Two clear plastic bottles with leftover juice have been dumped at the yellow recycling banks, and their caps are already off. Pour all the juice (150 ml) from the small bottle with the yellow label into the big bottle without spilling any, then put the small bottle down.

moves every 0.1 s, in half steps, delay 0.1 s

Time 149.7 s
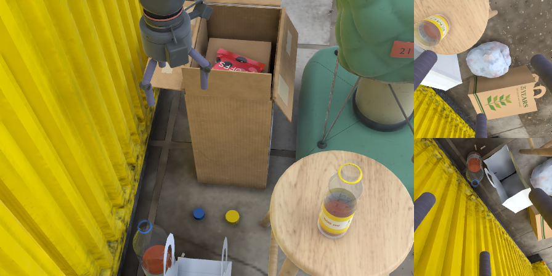C557 R479690399498598481599500487102e509559456 L575680339500600500599500487102e628573392

R564516494476500502500
R542510493483500503500
R534510497489500502500e487498488 Le498506499
R528508498490500503500e478496482 Le498506499
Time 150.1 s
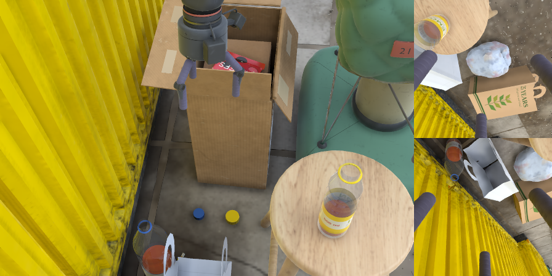C557 R489693398496594467599500487102e509559456 L575680339500600500599500487102e628574392

R528506498489500502500e476496482
R532506493487500501500e480502483
R536508494487500501500
R554514487480500500500
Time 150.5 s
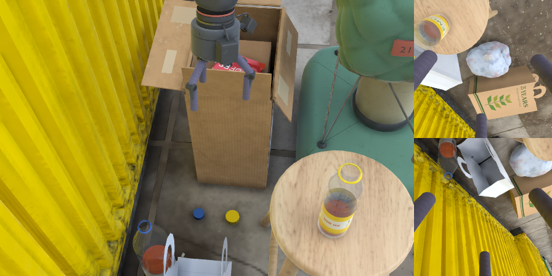C557 R494695397494592462599501487102e506558454 L575680339500600500599500487102e628574393

R582526483470500503500e487536471
R606538476460500503500e480558456
R617544471455500507500e479584440
R617544468453500508500e474608424 Le497498493
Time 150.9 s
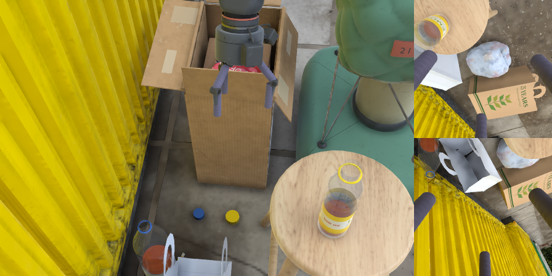C557 R507700393493584447599500487102e504566448 L575680339500600500599500487102e628574393

R612544468451500506500
R606542466451500506500
R602544465452500505500
R596542463454500506500
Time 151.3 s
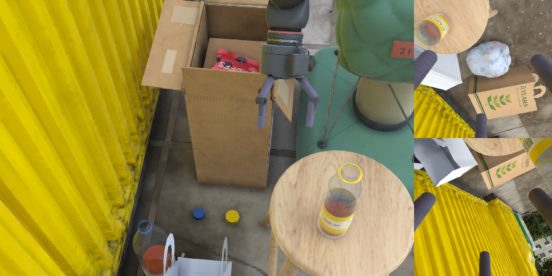C557 R526708387490567426599500487102e500590432 L575680339500600500599500487102e628573392

R587540462453498508500
R577538462451500506500
R567536462451500506500
R556532464454500506500
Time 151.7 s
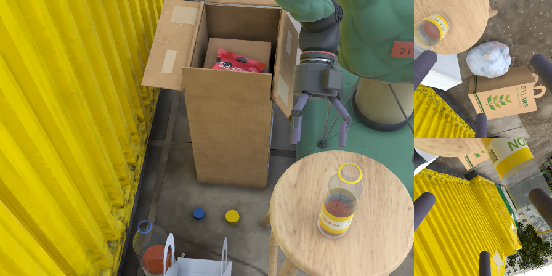C557 R539715381488544411599500487102e504618420 L575680339500600500599500487102e628573392

R543528467458500507500
R529524469469500505500
R518522471480500503500
R512516477
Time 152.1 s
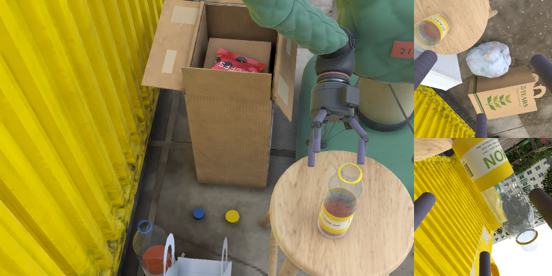C557 R546720375487523404599500487102e509635416 L575680339500600500599500487102e628573392

hold
R504502495
hold
hold
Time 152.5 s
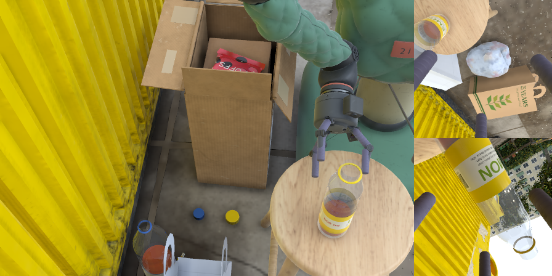C557 R547722372487521403599500487102e510637415 L575680339500600500599500487102e628573392

hold
hold
hold
R502494501
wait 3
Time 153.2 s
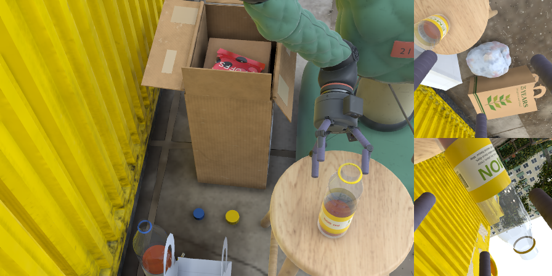C557 R547722372487521403599500487102e511636414 L575680339500600500599500487102e628573392

R501498498
R501500488
R498504472
R497506453500498500500
R494508436
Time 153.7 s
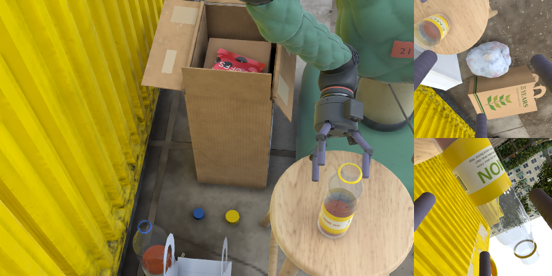C557 R547723368487521403599500487102e512636412 L575680339500600500599500487102e628573392

R494506429
R493502428
R493498438
R496498450
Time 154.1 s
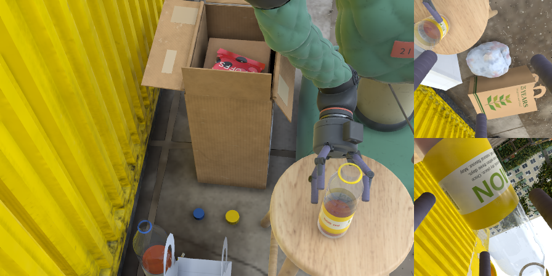C557 R546724356488521403599500488102e516633407 L575680339500600500599500487102e628573392

R497496470
R501496486
hold
hold
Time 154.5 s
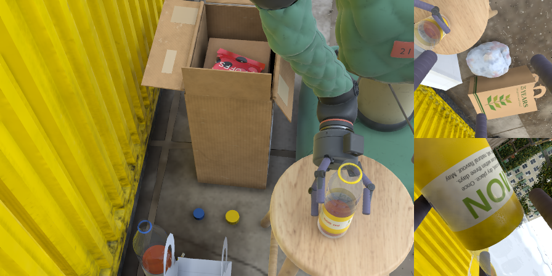C557 R545724352488521403599500488102e518632406 L575680339500600500599500487102e628573392

hold
R502496501500500500474
hold
hold
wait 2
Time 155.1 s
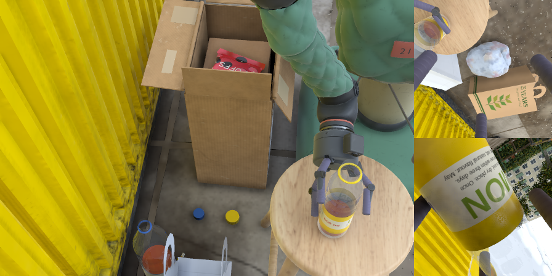C557 R545724352488521403599500488093e518631406 L575680339500600500599500487102e628573392

hold
hold
R502498501500500500495
hold
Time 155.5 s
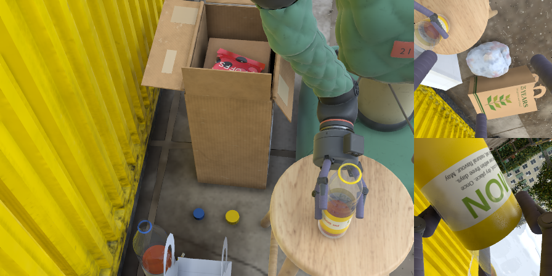C557 R545724352488521403599500488078e518631406 L575680339500600500599500487102e628573392

hold
R502484501500500500507
R500468500
R500448500
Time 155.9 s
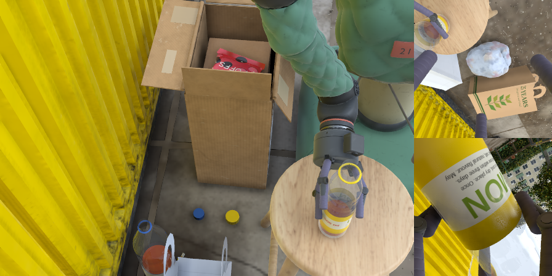C557 R545723352488521403599500488077e518630406 L575680339500600500599500487102e628573392

R502438501
R502440501
R502450501
R502466501
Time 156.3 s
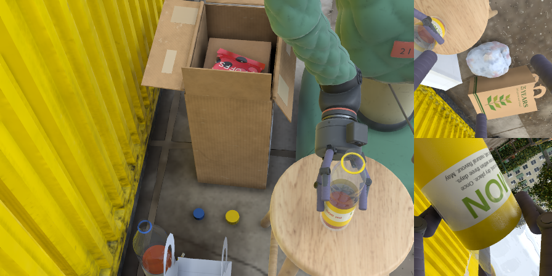C557 R545714352488521403599500488077e518620406 L575680339500600500599500487102e628573392

hold
hold
hold
hold
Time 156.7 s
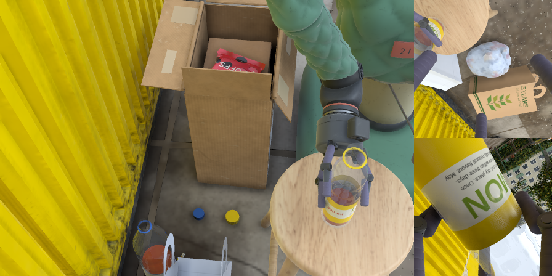C557 R545712352488521403599500488077e519618406 L575680339500600500599500487102e628573392

R490494507502502501500
R477494515503504502500
R460494525508506503500
R447494533511510505500
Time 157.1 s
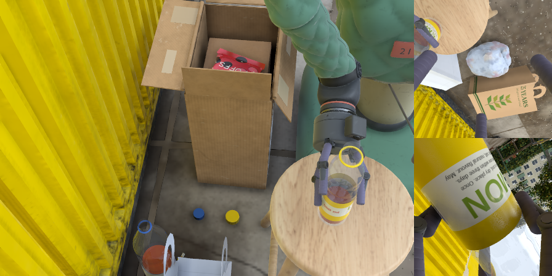C557 R542711354486523404599501486077e516617408 L575680339500600500599500487102e628573392

R430494543514512508500
R416494551519516508500
R399496561523520512500e444460543
R390500566528524513500e446456550
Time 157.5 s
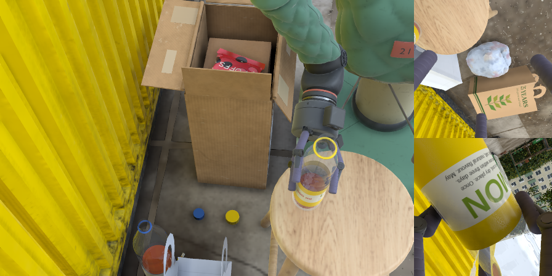C557 R528711362477531408597508478077e508612415 L575680339500600500599500487102e628573392

R381506572531526515500 Le498502496
R380510574533528516500
R383518573535530516500
R391520569535530516500
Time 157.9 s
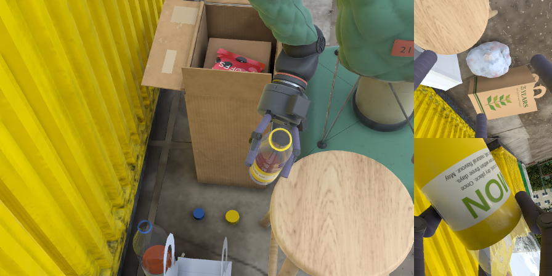C557 R508713374460545420592521467077e501605425 L575680339500600500599500487102e628573392

R397526564535530516500
R405532562537530517500
R412538557537530517500
R420542553537532517500
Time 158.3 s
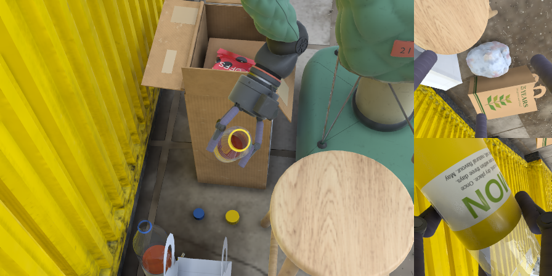C557 R491719384443555438582538458077e498603428 L575680339500600500599500487102e628573392

R426546548537532517500
R433550545537530517500
R440554543537530517500
R443560541535530516500
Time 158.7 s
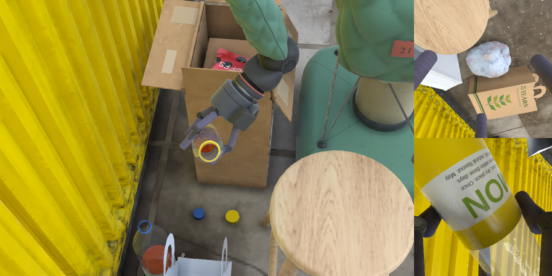C557 R479728392429559461570555454077e498609425 L575680339500600500599500487102e628573392

R449562537535530516500
R451564534535530516500
R456566530537530517500
R462568529535530516500
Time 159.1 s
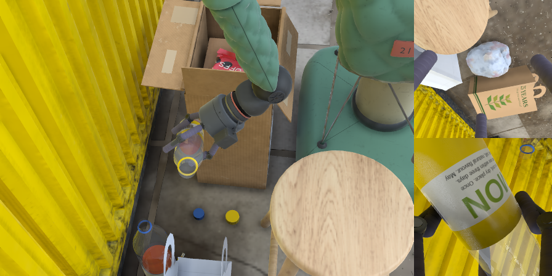C557 R470739398419557487556570456077e498620419 L575680339500600500599500487102e628573392

R466564523533528516500
R473560520529524514500
R477550515523520512500
R483542513520516510500
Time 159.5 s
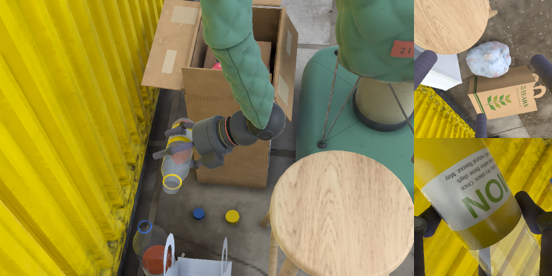C557 R464750402414550509544582462077e500635414 L575680339500600500599500487102e628573392

R487530511515512506500
R491522509512510504500
R495512504508506503500
R499504502
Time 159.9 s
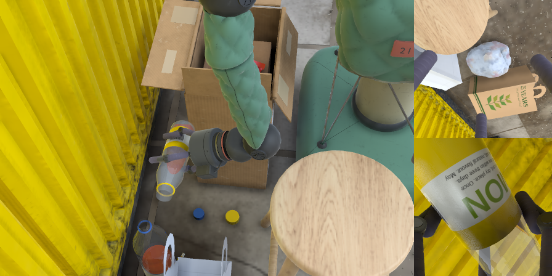C557 R462755403413546518539586466077e501643412 L575680339500600500599500487102e628573392

hold
hold
hold
hold
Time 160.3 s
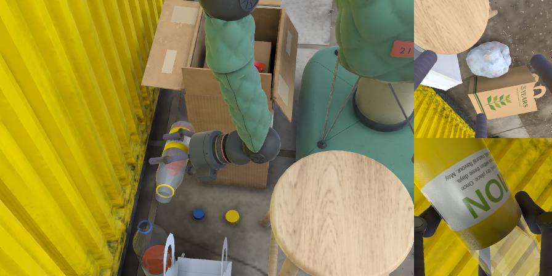C557 R462756403413546518538586467077e501643412 L575680339500600500599500487102e628573392

R493500503
R482506504503500500500
R471514506
R464522506506500499500
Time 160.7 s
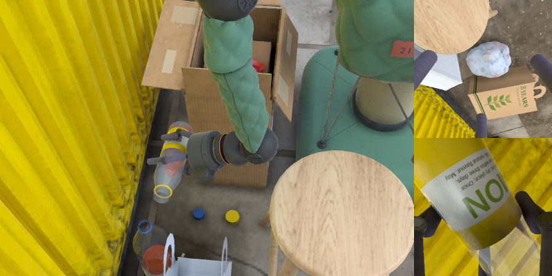C557 R459757403413546519538586467077e500645413 L575680339500600500599500487102e628573392

R460530508506500499500
R454536509508500499500
R457540508508500499500
R464542509511500498500
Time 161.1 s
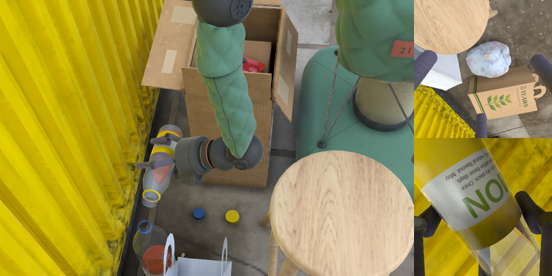C557 R452763405413545521539587471077e498651415 L575680339500600500599500487102e628573392

R474540506511500498500
R482536504510500500500
R490530503508500499500
R494526501507498497500
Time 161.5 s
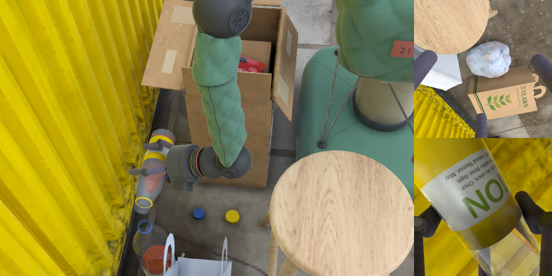C557 R448771405414544524539589476077e498660416 L575680339500600500599500487102e628573392

R497520500506498499500
R499516502506500499500
R500512503
R502508501
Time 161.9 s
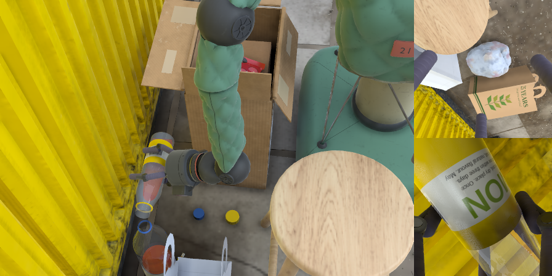C557 R447774405414544525540589479077e499664417 L575680339500600500599500487102e628573392

R502504501500500500500
hold
hold
hold
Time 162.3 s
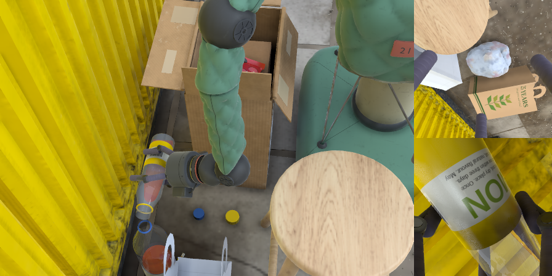C557 R447776406414544525540589479077e500665417 L575680339500600500599500487102e628573392

hold
R500494500503500500500
hold
R501492498503500500500
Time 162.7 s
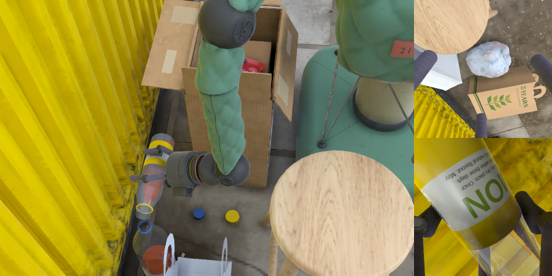C557 R447775405414544526540589480077e500665417 L575680339500600500599500487102e628573392

R502490501506500499500
R502490501
R502490501506500499500
R502490501506500499500
